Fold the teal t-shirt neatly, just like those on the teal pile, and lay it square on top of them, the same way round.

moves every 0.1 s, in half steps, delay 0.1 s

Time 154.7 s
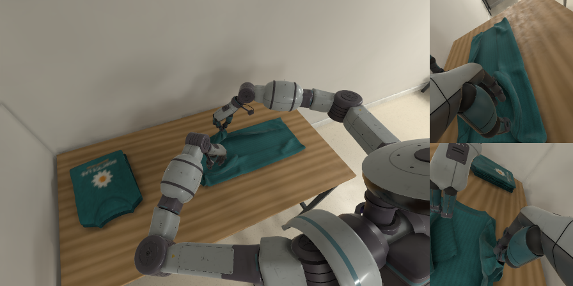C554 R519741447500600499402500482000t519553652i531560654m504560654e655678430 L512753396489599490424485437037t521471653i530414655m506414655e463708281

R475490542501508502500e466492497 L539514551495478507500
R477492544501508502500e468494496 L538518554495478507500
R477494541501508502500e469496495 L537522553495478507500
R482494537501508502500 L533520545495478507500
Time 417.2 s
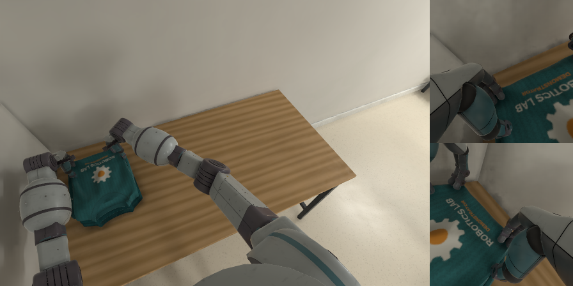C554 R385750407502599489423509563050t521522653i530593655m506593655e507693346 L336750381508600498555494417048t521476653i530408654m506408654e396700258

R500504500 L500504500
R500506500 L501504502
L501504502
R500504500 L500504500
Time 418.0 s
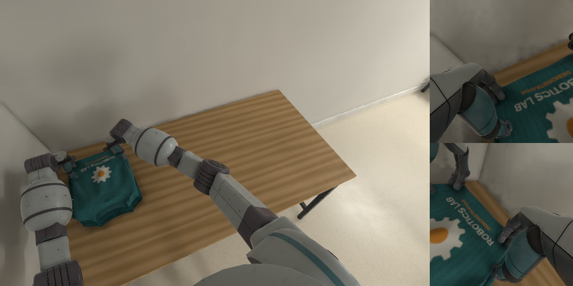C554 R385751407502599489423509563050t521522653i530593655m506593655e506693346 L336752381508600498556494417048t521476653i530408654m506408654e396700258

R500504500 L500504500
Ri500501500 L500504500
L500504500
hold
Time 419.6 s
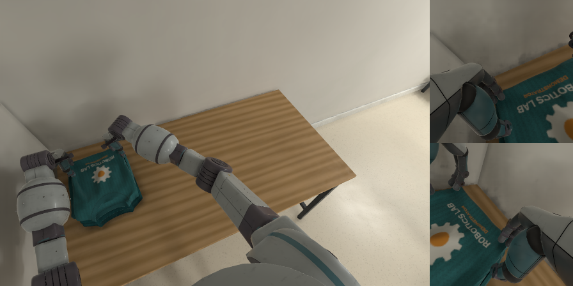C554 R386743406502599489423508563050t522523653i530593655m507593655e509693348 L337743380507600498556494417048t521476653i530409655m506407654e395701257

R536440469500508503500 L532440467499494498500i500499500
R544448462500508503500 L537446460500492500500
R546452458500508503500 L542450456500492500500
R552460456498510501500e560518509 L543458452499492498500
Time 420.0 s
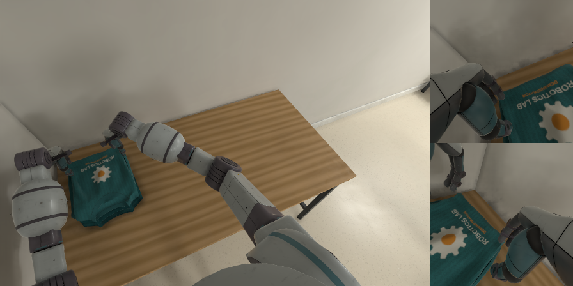C554 R393730400499599490425506566050t522523653i530593655m506593655e519695350 L343731374507600499558495419048t521476653i530408654m505407654e394705251

R552466450497510503500 L547464450499494498500
R554474449498508504500 L550472447499494498500
R555478448500508503500 L551474446499492498500
R557482446498508501500 L550478444499492498500
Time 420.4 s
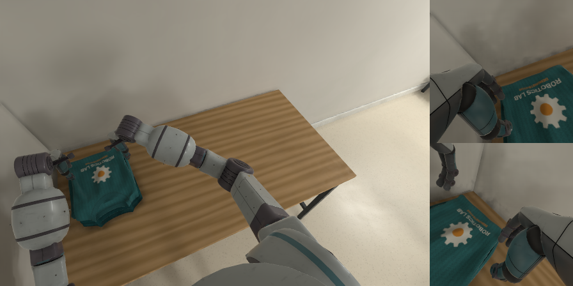C554 R403723391496599490430504571050t522523653i530593655m506593655e532700351 L353723364507600500562495422048t521476653i530408654m505407654e395712243

R555486445498510501500 L551482443498492501500
R555490445500510503500 L550488442497492500500
R554494443500508503500 L551488443499492498500
R554496443498508501500e552518490 L550490444499494498500e509522461
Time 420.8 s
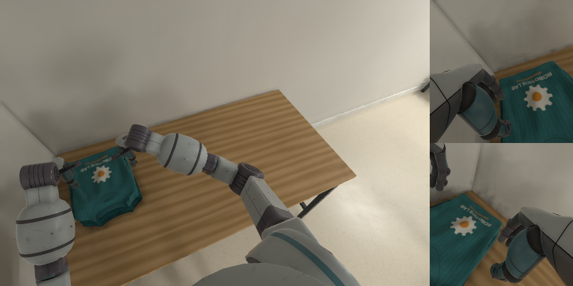C554 R415719380492599491435502576050t522523653i530593655m506593655e543706349 L363719352506600500567496426048t521476653i530408654m505407654e397718234

R553496445498508501500 L550494444499494498500
R545498451498508501500 L542496451499494498500
R536502459498506501500 L534500460499494498500
R525502471 L523500472497496500500
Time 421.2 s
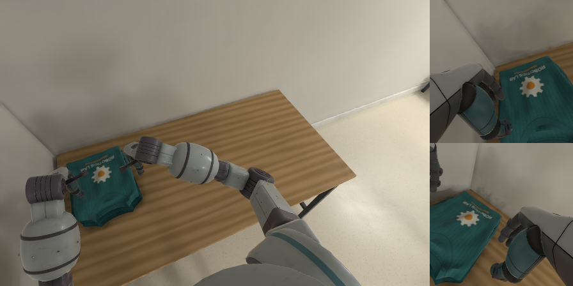C554 R425718369489599492440500580050t522523653i530593655m506593655e553710346 L372717341506600502570497429048t521476653i530408654m505407654e400723226

R517502480500502500500 L516500481
R508500491 L509502489
R503502497
hold
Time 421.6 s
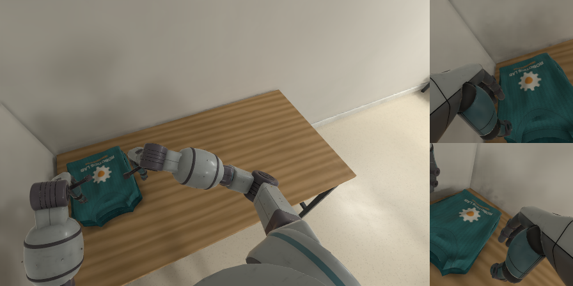C554 R429718364488599493441499581050t522523653i530593655m506593655e557712345 L376717336506600501572496430048t521476653i530408654m505407654e401725223

hold
R503500497t500499500i500501500m500501500 L502500499500498500500t500502500i500498500m500498500
R506498495t500495500i500504500m500504500 L506498495501498502500t500506500i500494500m500495500
R512496492t500492500i500508500m500508500 L511496491t500509500i500491500m500491500
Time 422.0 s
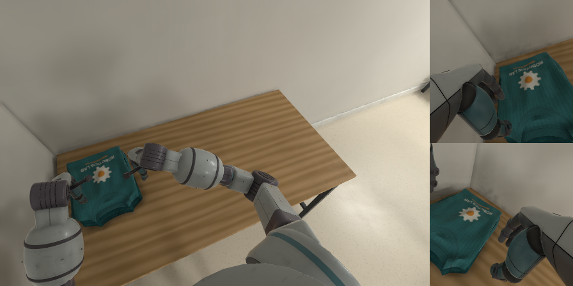C554 R429718364489599492441500581050t522523653i530593655m506593655e557712345 L376717336506600500572496431049t521476653i530408654m505407654e401725223

R515496490501500502500t500489500i500510500m500510500 L514496488503500503500t500511500i500489500m500490500
R520494486504500502500t500488500i500511500m500511500 L517496483504498505500t500512500i500489500m500489500
R524494485504500502500t500488500i500511500m500511500 L522496479504498505500t500512500i500489500m500489500
R525492484504500502500t500488500i500511500m500511500 L523494478504498505500t500512500i500489500m500489500
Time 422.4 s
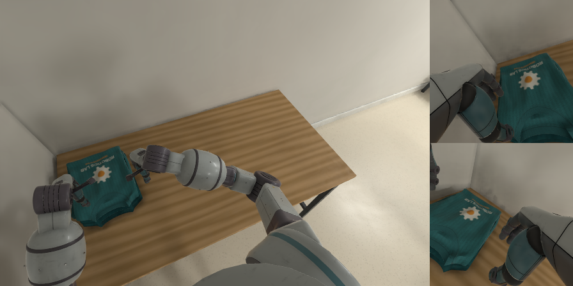C554 R432717362488599493441498581071t521512653i530604655m505604655e560712344 L379716334504600503573499431071t521488653i530396654m505396654e402727221

R525494484504500502500t500489500i500511500m500511500 L523494478504498505500t500511500i500489500m500489500
R527494482504500502500t500489500i500511500m500511500 L524496479503498503500t500511500i500489500m500489500
R527492482504498502500t500489499i500511499m500512499 L524496479503498503500t500511500i500491500m500488500
R525492484504498502500t500489499i500511499m500512500 L523494478504498505500t500511499i500493500m500488500
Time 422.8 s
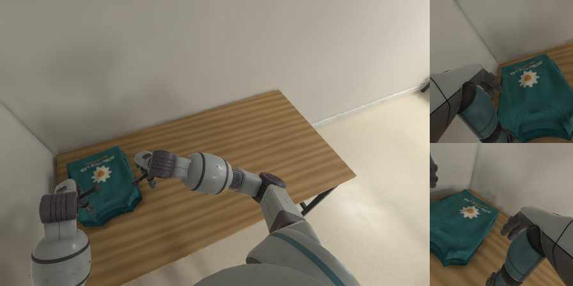C554 R437716359486599497441495581099t521498654i530618655m505618655e565713343 L383715329501600506574503432100t521502653i530382655m505382655e404729216

R527494482504500502500t500492499i500508499m500509500e528496499 L525496476504496505500t501508499i500495500
R526494481504500502500t500495499 L525494476504496505500i500494499
R526492481504500502500 L523494478504498505500
R525492484504500502500 L523496478503498503500t500501500
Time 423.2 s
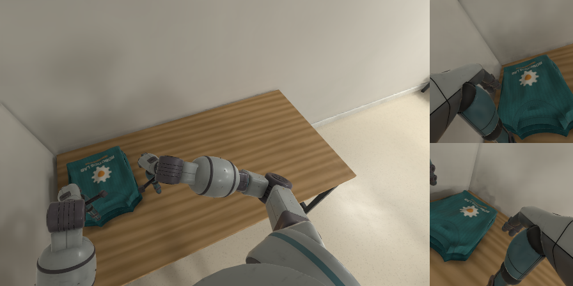C554 R443714355485599500441491580119t521487652i530630653m505630655e571713343 L388713325497600509575508434119t522513652i530372654m505371655e406732212

R525494484 L523496478503498503500
R525492484504498502500 L524494479504498505500
R527494482504498502500 L523496478504498505500e503506479
R527494482504500502500 L524494479504498505500e503504482
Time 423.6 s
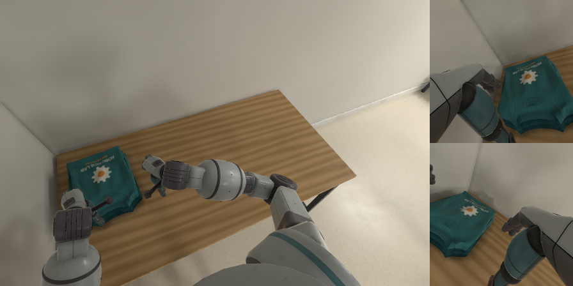C554 R447713352483599502441488580119t521486652i530628654m505630655e576713341 L392712321495599511576511435119t522514652i530370654m505370655e409734208

R524494482503500500500 L522494479503498503500
R520492486503500500500 L518494482503498503500
R518496490503500500500 L514496485503498503500
R513498491 L511500491
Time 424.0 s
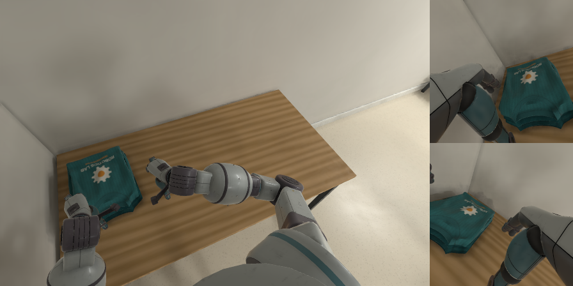C554 R453711348482598506441485579119t521486652i530628654m505630655e581712340 L397711316491599515576516437119t522514652i530370654m505370655e410735204

R509498495501500502500 L508500494
R503498497 L505500496500500500500
hold
L500500500
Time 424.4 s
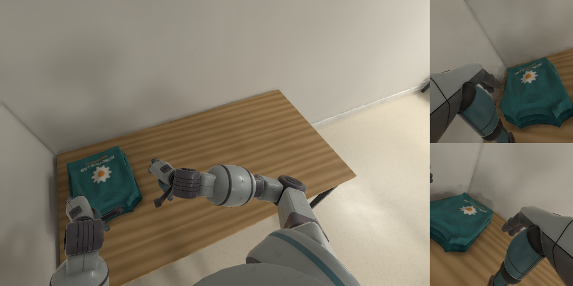C554 R455711347481598507441483579119t521486652i530628654m505630655e584712340 L399711315490598515576517438119t522514652i530370654m505370655e410735203

hold
hold
hold
hold
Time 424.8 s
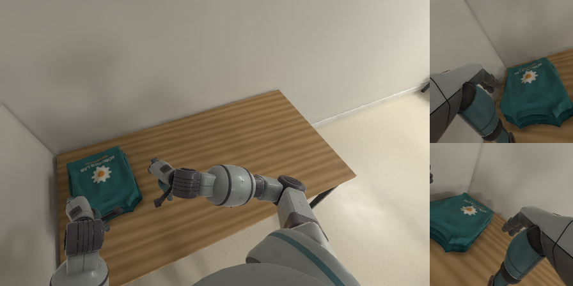C554 R455710347481598507441483579119t521486652i530628654m505630655e583712340 L399711315490598515576517438119t522514652i530370654m505370655e410735203

hold
hold
hold
hold
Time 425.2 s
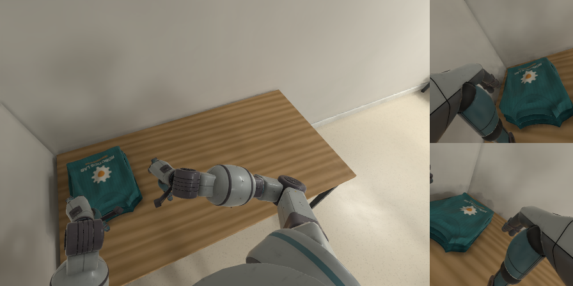C554 R455710347481598507441483579119t521486652i530628654m505630655e583712340 L399711315490598515576517438119t522514652i530370654m505370655e410735203

done
